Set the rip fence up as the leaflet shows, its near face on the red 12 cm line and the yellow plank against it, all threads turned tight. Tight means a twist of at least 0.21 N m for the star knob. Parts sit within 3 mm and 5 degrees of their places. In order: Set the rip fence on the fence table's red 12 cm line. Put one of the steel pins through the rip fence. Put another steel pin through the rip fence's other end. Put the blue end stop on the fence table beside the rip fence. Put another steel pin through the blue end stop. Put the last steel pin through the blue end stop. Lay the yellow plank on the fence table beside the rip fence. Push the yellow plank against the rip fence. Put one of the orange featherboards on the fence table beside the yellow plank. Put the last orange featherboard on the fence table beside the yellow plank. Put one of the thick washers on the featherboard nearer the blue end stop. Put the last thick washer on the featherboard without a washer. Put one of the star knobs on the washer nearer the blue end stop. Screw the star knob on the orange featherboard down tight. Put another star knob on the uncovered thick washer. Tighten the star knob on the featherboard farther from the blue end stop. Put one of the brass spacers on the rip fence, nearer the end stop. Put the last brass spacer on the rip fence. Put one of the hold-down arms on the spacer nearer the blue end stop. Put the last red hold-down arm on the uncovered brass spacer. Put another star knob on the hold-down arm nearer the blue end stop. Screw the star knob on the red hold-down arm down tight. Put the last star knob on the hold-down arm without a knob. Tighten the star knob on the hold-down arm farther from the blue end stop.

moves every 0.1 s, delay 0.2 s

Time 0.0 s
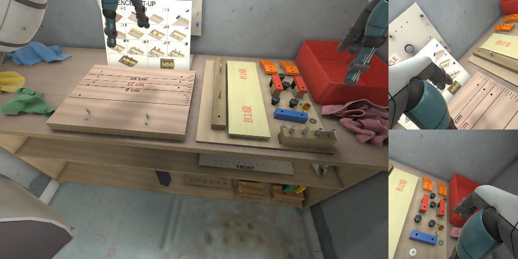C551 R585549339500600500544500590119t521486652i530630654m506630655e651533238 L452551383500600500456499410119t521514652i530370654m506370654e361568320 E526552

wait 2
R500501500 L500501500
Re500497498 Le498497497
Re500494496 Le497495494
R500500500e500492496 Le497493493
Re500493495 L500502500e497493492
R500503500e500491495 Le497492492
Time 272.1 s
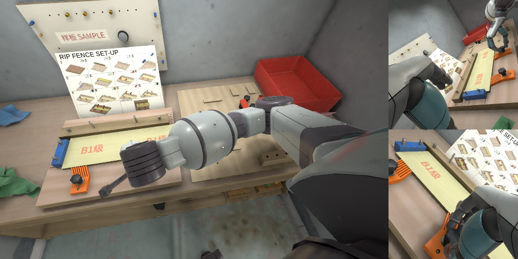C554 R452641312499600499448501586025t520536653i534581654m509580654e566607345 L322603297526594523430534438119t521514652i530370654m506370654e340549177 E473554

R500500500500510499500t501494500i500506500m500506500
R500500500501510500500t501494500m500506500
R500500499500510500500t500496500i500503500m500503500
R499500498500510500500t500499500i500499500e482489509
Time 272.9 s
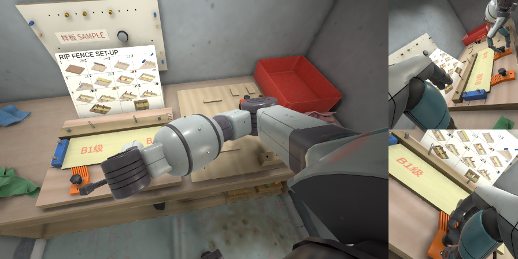C554 R451641311499600499475501597037t521529653i534586654m509586654e553605347 L322603297526594523429534438119t521514652i530370654m506370654e340549177 E473554

R503498500499446501500e557451515
R503500500498448501500
R500499501498450501500
R499498502498454501500e524455508
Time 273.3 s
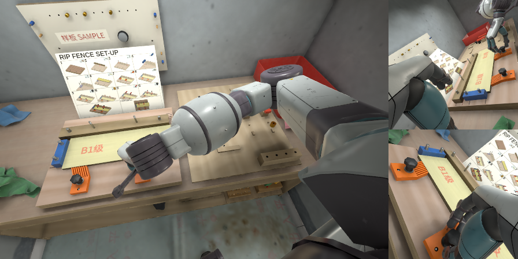C554 R451642312501600501422501562036t522530653i534586654m509586654e570584357 L322603297526594523430534438119t521514652i530370654m506370654e340549177 E473554

R500499501498459501500
R500499501498463501500
R500499501498465500500
R499498502499468500500
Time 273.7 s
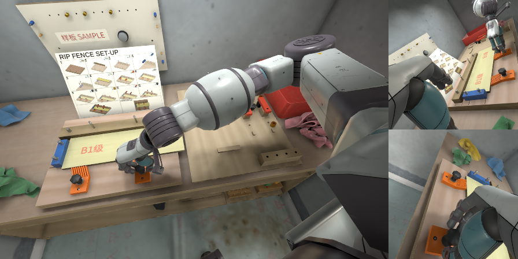C554 R452641312502600501400502499036t522530653i534586654m509586654e580565361 L322603297526594523430534438119t521514652i530370654m506370654e340549177 E473554

R499499502499470501500e482469508
R499500501499471500500
R499499502499470500500t500502500i500498500m500499500e483498503
R499499501499467500500t500506500i500495500m500495500e487524499
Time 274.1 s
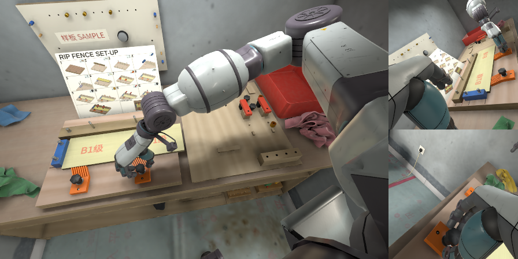C554 R452641312501600501409501458036t522530653i534586654m509586654e574551365 L322603297526594523429534438119t521514652i530370654m506370654e340549177 E473554

R499500500499464500500t500504500m500492500e486542496
R499500499499461500500t500504500i500496500m500496500e478542495
R499500500499454499500t500503500i500501500m500502500
R499500500500461499500t500503500
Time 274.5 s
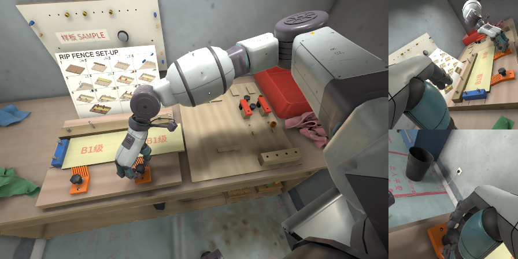C554 R452641313500600501443501418028t522534653i534582654m509582654e568558365 L322603297526594522429534438119t521514652i530370654m506370654e340549177 E473554

R499500499500499499500t500507498i499496499m500496499
R500500499500535500500t501521493i498488497m500488496e533497499
R503500500500545500500t503534487i498482495m499483494
R502499500500542501500t505535486i498482494m499485494
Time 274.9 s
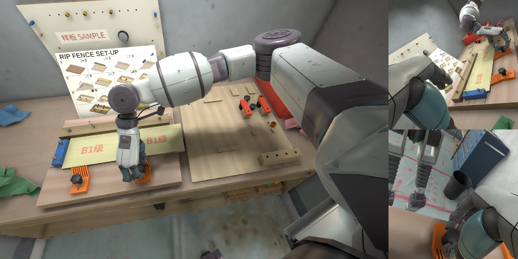C554 R452642313501600500480500402027t522535653i534582654m509582654e560565364 L322604297526594522430534438119t521514652i530370654m506370654e341549177 E473554

R501499499500539501500m499484494e534501493
R501499498500538501500i497482494e534519488
R501499498500537501500e532539482
R501499499501538501500t507531488i497484495m500486494e526541481
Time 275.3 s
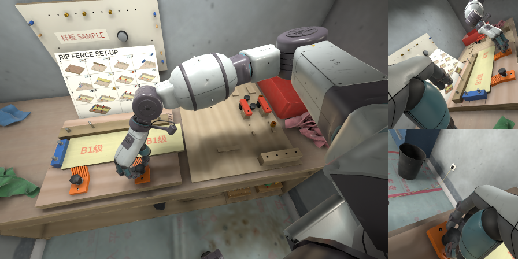C554 R451641312502600500431501428021t519538652i534580654m508579653e574564362 L322602297526594523429534438119t521514652i530370654m506370654e340549176 E473554

R501500499501538501500t507529490i497485496m500487495
R500500498501537501500t506527490i497485495m500488495
R500500498501539501500t505526491i498486495
R500500498501544500500t505524492i498486496m499489496
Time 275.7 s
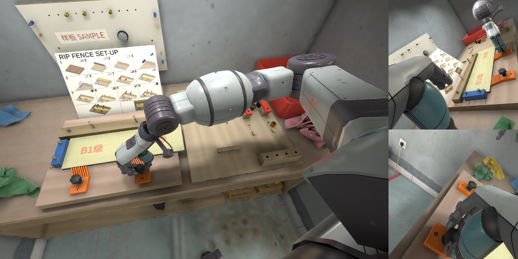C554 R452641312502600499402501482021t521538652i534580654m509578653e584579356 L322603297526594523429534438119t521514652i530370654m506370654e340549176 E473554

R500500498501548500500i498487496
R499500499501551500500t506524492m500490496e463546484
R499499499502551500500t504518495i498490497m500492497
R499499499502537500500t501506498i500497499m500498499e461532487
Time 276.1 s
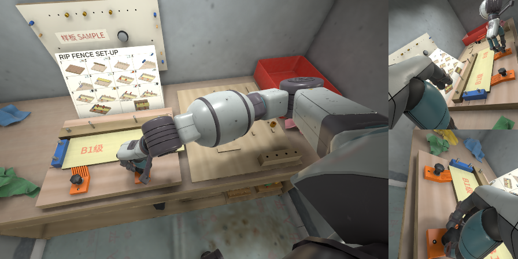C554 R452641312501600498410502543021t521538652i534580654m508578653e581595349 L322603297526594523429534438119t521514652i530370654m506370654e340549176 E473554

R499499499502520500500t499500500i500501500m500501500
R499499499501510499500m500501500
R500500499501508499500t501500500i500501500m500501500
R500500500501508500500i500501500m500501500
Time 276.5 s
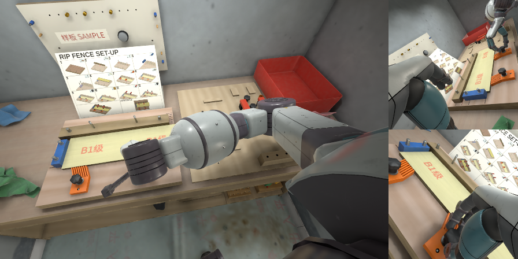C554 R452641312500600499445501584024t521536653i534581654m508579654e568608344 L322603297526594523430534438119t521514652i530370654m506370654e341549176 E473554

R499500500500508500500t501498500i500503500m500503500
R499500500500509500500t501494500i500506500m500506500
R500500500500509500500t501494500i500505500m500505500
R500500499500508500500t500497500i500502500m500502500e489504498
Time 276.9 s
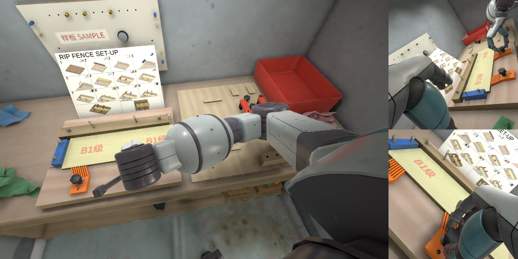C554 R452641312500600499456501590028t521534653i534583654m509581654e563611342 L322603297526594523429534438119t521514652i530370654m506370654e340549177 E473554

R500500500501508499500i500499500
R499500500501508499500e488502499
R497500498500507500500e484482514
R499500499500507500500e480455533
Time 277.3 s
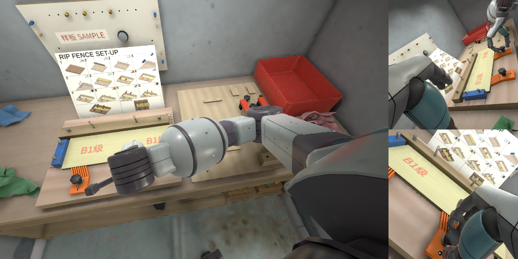C554 R452641312500600499466501594037t522529653i534587654m509586654e559614341 L322603297526594523429534438119t521514652i530370654m506370654e340549176 E473554

R501500502500490500500e500442538
R501500503500465499500
R503499502499449499500e553449522
R503498500498445500500
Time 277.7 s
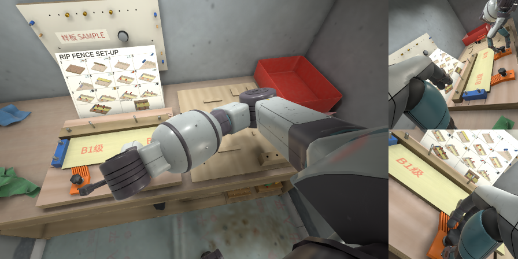C554 R451641312500600500469500595036t521529653i534586654m509586654e555599351 L322603297526594523430534438119t521514652i530370654m506370654e341549177 E473554

R502498500498448501500e551453510
R500499501498451501500
R499499501498454501500e526455508
R500500501498458501500
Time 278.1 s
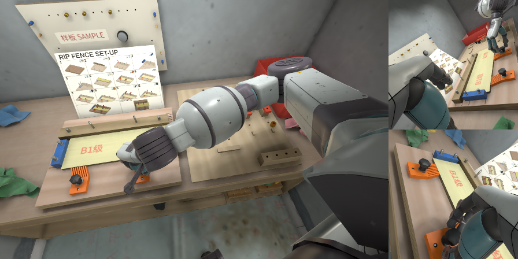C554 R452641312502600501412502548036t521530653i534586654m509586654e573579358 L322603297526594523429534438119t521514652i530370654m506370654e340549176 E473554

R500499502498462501500
R500499501498465501500e492460510
R499498501498468501500
R499498502499470500500
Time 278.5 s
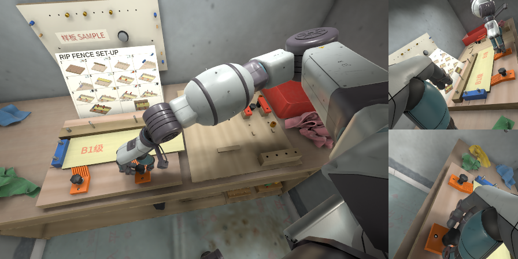C554 R452642312502600501401502487036t521530653i534586654m509586654e579562362 L322603297526594523430534438119t521514652i530370654m506370654e340549177 E473554

R499499501499470500500
R499500501499470500500e483497503
R498500500499467500500e486522500
R499499500499465500500e487541497
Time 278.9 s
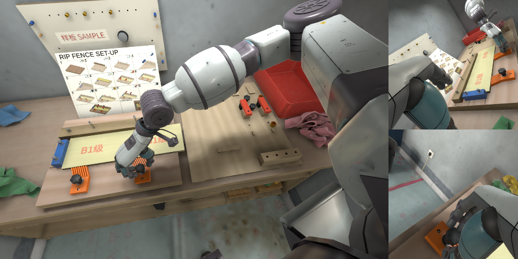C554 R452641312501600501414502449036t521530653i534586654m509586654e572548365 L322603297526594523429534438119t521514652i530370654m506370654e340549177 E473554

R499500500499462500500t500501500i500499500m501499500e479537497
R499500500499455500500t500505500i500495500m501496500
R498499500500453500500t500508500i500492500
R498500499500469499500t500504500i500496500m500501500e466501502
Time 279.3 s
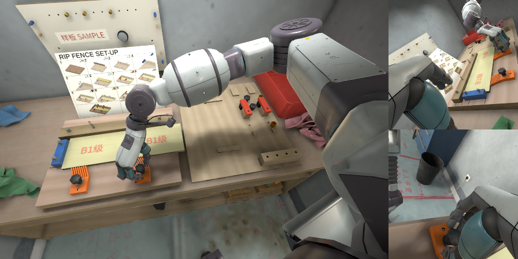C554 R452641312500600501455501411036t521530653i534586654m509585654e565561365 L322603297526594522429534438119t521514652i530370654m506370654e340549176 E473554

Rt500503500i499495500
Rt500507498i499497499m499497499
Rt502520494i498491497m499489497
R500500500500505500500
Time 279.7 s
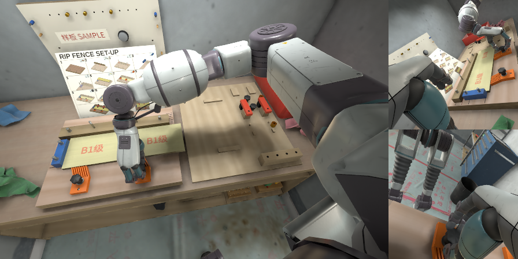C554 R452641312500600500498500400028t522535653i534580655m509585654e554562365 L322603297526594522430534438119t521514652i530370654m506370654e341549176 E473554

R499500499500525500500t502516495m500494498
R500500499500544500500t503519494i499490497m500492498e544496498
R501499499500546501500t502523492i498488496m500491497e543488498
R500500500500540501500t502527491i498486496m499490497e533483499
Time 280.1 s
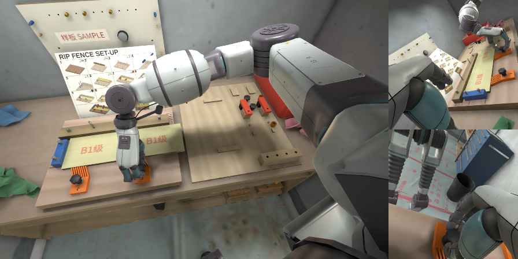C554 R452641312501600500491500400022t521537652i533579654m509580653e557562365 L322603297526594523429534438119t521514652i530370654m506370654e340549176 E473554

R500500500500537501500t503530489i498484495m499488495
R500500500500535501500t504533487i497483494m499486494e528502495
R500500499500534501500i497483494e529525489
R500500500500534501500t504534487i497482494m500485495e527538486
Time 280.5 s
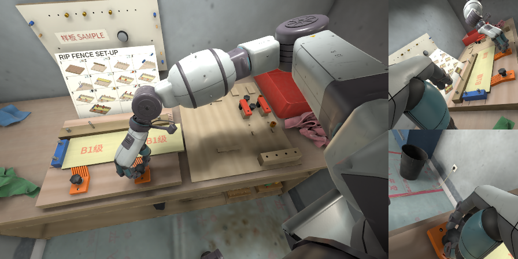C554 R452641313501600500428501431021t521538652i534579654m508580653e571557364 L322603297526594523429534438119t521514652i530370654m506370654e340549177 E473554

R500500500500535501500t504533487
R500500500500535500500t504532488i498483495m499486495
R499500500501536500500t504529490i497483495m499486495
R500501500501540500500t503527490i497485495m499488495
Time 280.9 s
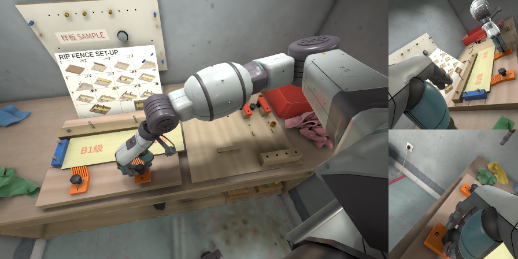C554 R452641312500600499403500475021t521538652i534579654m509580654e582569359 L322603297526594522429534438119t521514652i530370654m506370654e340549176 E473554

R500501500501545500500t503526492i498486496m500489496
R500501500501549500500t503523493i498487496m500491497
R500501500501553499500i498488496e456547486
R500501500501548499500t501513497i498493498m500495498
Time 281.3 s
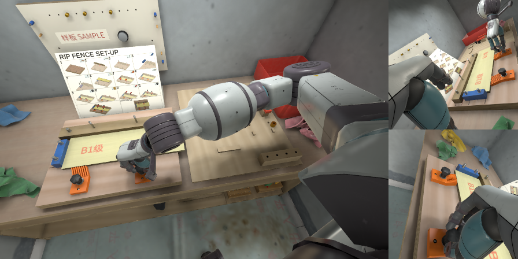C554 R452641312500600499403500525021t521538652i534579655m508579654e582585354 L322603297526594523429534438119t521514652i530370654m506370654e340549177 E473554

R500500500502534499500t500501500i500499500m500499500
R500501500502522498500t500500499i500501500m500501500e470519492
R501501500501518498500
R501501500500517498500t500501500i500501500m500501500
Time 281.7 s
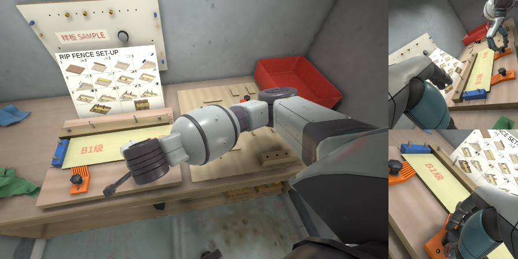C554 R452641312498600499446500584023t521536653i534579655m509580654e567602348 L322603297526594523430534438119t521514652i530370654m506370654e341549177 E473554

R500501499500517498500t500501500i500501500m500501500e477510495
R499501499501513499500t500497500i500504500m500504500e475483513
R500501500501490499500t501494500i499507499m500506500e500458527
R501500502500462499500t501495500m500506500
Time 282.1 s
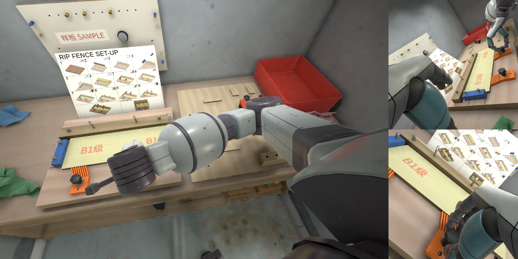C554 R451641312499600499470501595027t521534653i535581655m509581654e557608345 L322603297526594522429534438119t521514652i530370654m506370654e340549177 E473554

R502500501499448499500t500498500i499502500m500502500e554451520
R503499500499446500500
R502498501499447501500e549452511
R500499501498449501500
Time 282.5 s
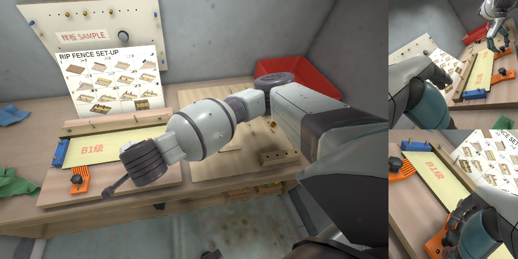C554 R452642312501600500434501575038t521529653i534587654m509587654e566589355 L322603297526594523430534438119t521514652i530370654m506370654e340549177 E473554

R499499501498454501500e523455509
R499499501498460501500
R500499501498463501500
R500499501498465501500
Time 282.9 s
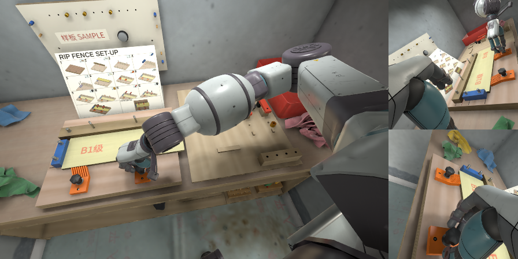C554 R452642312502600501402501519037t521529653i533587655m509587654e580570360 L322603297526594523429534438119t521514652i530370654m506370654e340549176 E473554

R499498501498468500500
R499499501498470500500
R498499501499470500500
R498499501499469500500t500503500i500497500m500497500e483501503
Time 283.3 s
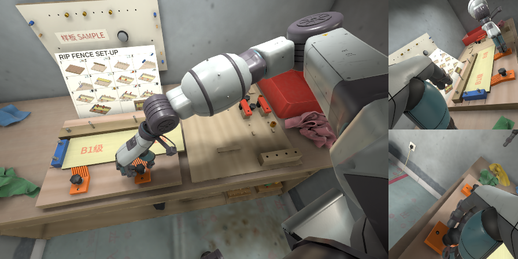C554 R452642312501600501408501461037t521529653i533587655m509587654e576554364 L322603297526594523429534438119t521514652i530370654m506370654e340549177 E473554

R499499500499466500500t500507500i500493500m500494500e485525499
R499500499499464500500t500504500i500495500m500496500e485542496
R499501499499460500500t500504500i500495500m500496500e475540496
R498500500500452500500t500503500i500501500m500501500
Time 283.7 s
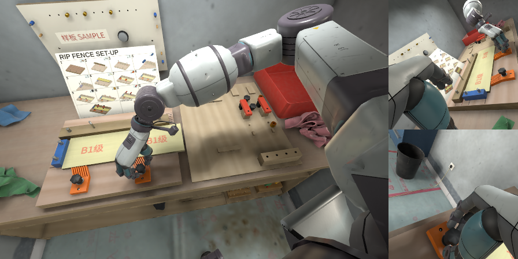C554 R452641313501600501435501424031t521532653i533583655m509584654e570555365 L322603297526594523429534438119t521514652i530370654m506370654e340549177 E473554

R498499500500467500500
R499499500500508499500i500496499m500498499
R501500499500538499500t501517495i499488497m500490497e536497498
R503500499500544501500t503529490i498483495m499485495
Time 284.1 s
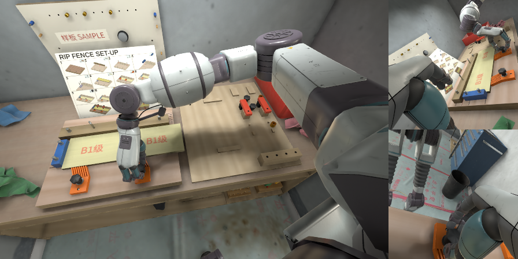C554 R452642313500600500486500401027t522535653i533582655m509583654e558566364 L322603297526594523429534438119t521514652i530370654m506370654e340549176 E473554

R502499500500540501500t506536486i497481494m499484494
R501499500499537501500t507533487
R500499499500536501500t507531488i497482494e533520488
R501499499500536501500t506529489i498483495m500486495e532541481
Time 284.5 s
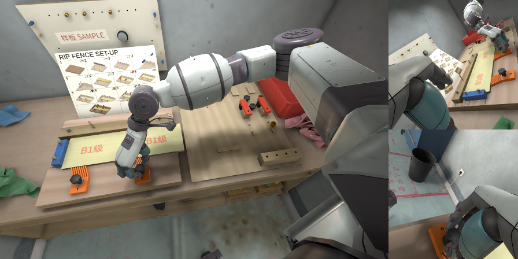C554 R452642313501600500440501420021t519538652i534580654m509580654e571564363 L322603297526594523429534438119t521514652i530370654m506370654e340549176 E473554

R501500499501537501500t505527490i498485495m500489495e525541481
R501500499501537501500t504524492i498486496m499490496
R500500498501537501500t504522493i497487496m499490496
R500500499501539501500t504520493m499491496
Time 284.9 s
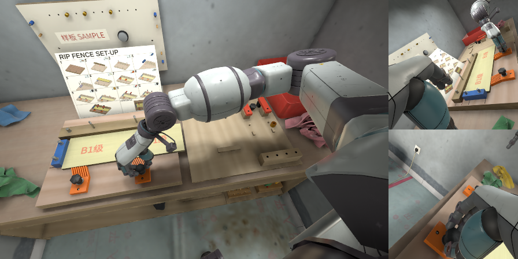C554 R452642312501600499405501469021t521538652i534580655m509579654e583576357 L322603297526594523430534438119t521514652i530370654m506370654e340549176 E473554

R500500499501543500500i498488496
R500500499501547500500t504520494m500492497
R500500499502552500500t504523492i498486495m500490496e463547484
R499499499502552500500t503519494i498489497m500492497
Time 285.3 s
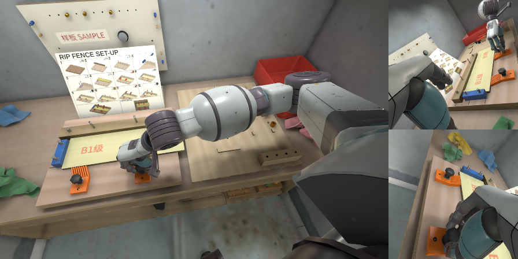C554 R452642312501600499402501518022t521538652i534580655m508579654e584590351 L322603297526594523430534438119t521514652i530370654m506370654e340549177 E473554

R499499499502536500500t501507498i499496499m500497499
R500499500501518499500t499500500i500501500m500501500
R500499500501510499500
R500499500501508499500t501500500i500501500m500501500
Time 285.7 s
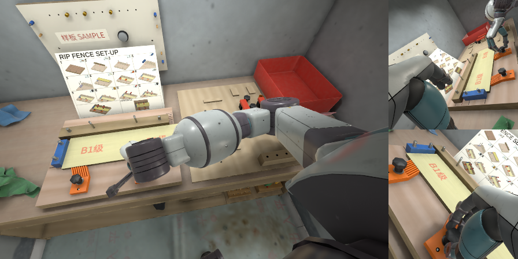C554 R452641312499600499441500581022t521537653i534580655m509579654e570608344 L322603297526594523430534438119t521514652i530370654m506370654e340549177 E473554

R500500500501507499500t501500500i500501500m500501500e489504498
R500500500501507500500t501498500i500503500m499503500
R500500500500508500500t501495500i500505500m500505500
R500501499500508500500t501495500
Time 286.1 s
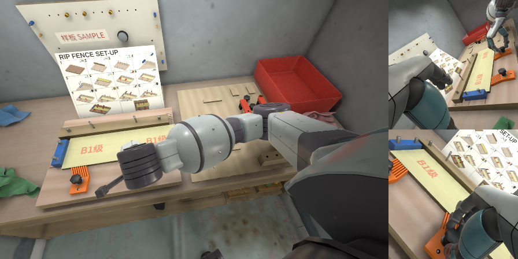C554 R452641312500600499452500588026t521535653i534582655m509581654e564611342 L322603297526594523429534438119t521514652i530370654m506370654e340549177 E473554

R500500499500508499500
R500500500500507499500t500499500i499500500
R500500500500507500500
R499500499500507500500e489500501
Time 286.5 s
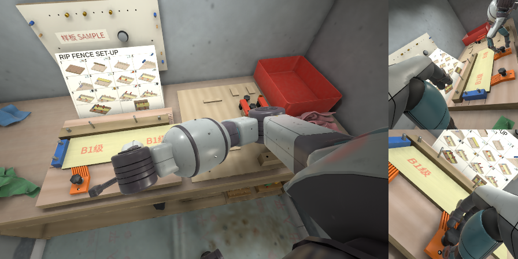C554 R452641312500600500461500592036t522530653i534587655m509586654e561614340 L322603297526594523429534438119t521514652i530370654m506370654e340549177 E473554

R497499498500507500500e482477520
R498499500501507500500e477452537
R501500503501492499500e497441539
R502501503500467499500e530444531
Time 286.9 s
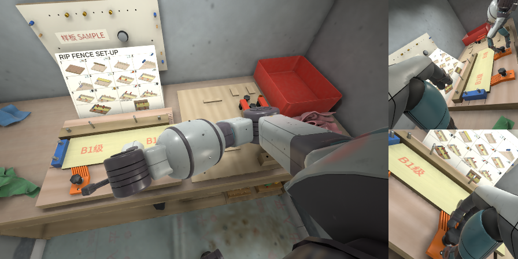C554 R451641311499600499473501596036t522530653i533586655m509586654e556612342 L322603297526594523429534438119t521514652i530370654m506370654e340549177 E473554

R502500501499450499500
R503499500498446500500e558451515
R502498501498447501500
R501498501498449501500e542452509
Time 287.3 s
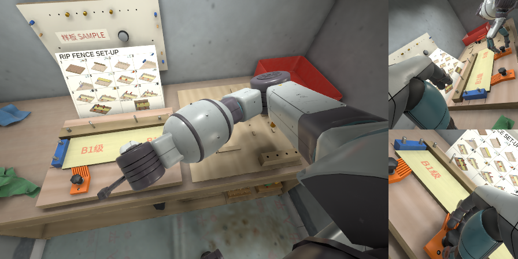C554 R452642312501600501439500579036t522530653i533586655m509586654e564589356 L322603297526594523430534438119t521514652i530370654m506370654e341549176 E473554

R500500500498452501500
R499499501498458501500
R499498501498463501500e501458509
R500499501498466501500
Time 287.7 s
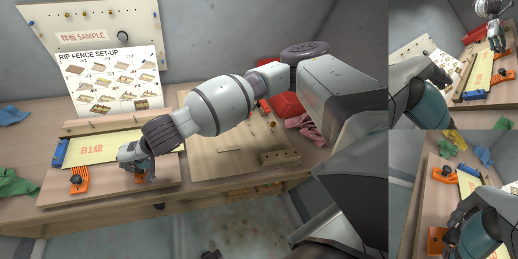C554 R452642312502600501403501524036t522530653i533586655m509586654e579569360 L322603297526594522429534438119t521514652i530370654m506370654e340549177 E473554

R500498502498468500500
R499500501498470500500
R498499501499472500500
R499499501499472500500t500501500i500498500
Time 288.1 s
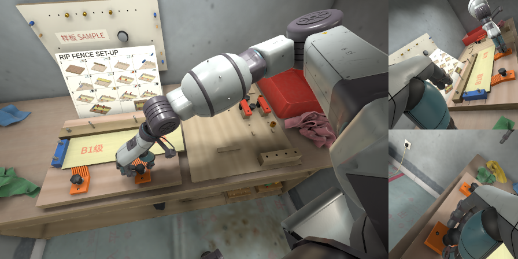C554 R452642312501600501406501465036t522530653i533586655m509586654e576553364 L322603297526594523429534438119t521514652i530370654m506370654e340549177 E473554

R499499501499469500500t500505500i500495500m500496500e486515501
R499499500499466500500i500495500m500492500e488538498
R500500499499464500500i500495500m500496501e484546496
R499500500500458500500t500503500i501500500m500501500
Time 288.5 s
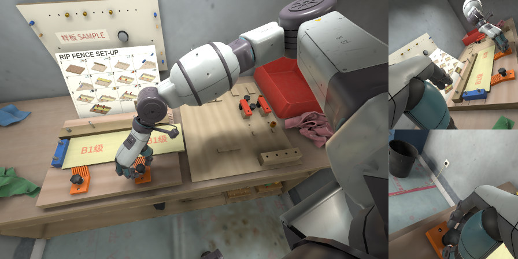C554 R452642313500600501430501429033t522531653i533584655m509585654e569550366 L322603297526594523429534438119t521514652i530370654m506370654e340549177 E473554

R499500500500453499500t500503500i500501500
R498500500500482499500t500503500
R499501500500525499500t500503499i500496499m500497499
R502500500500544500500t501518495i499489497m500491497e541495497
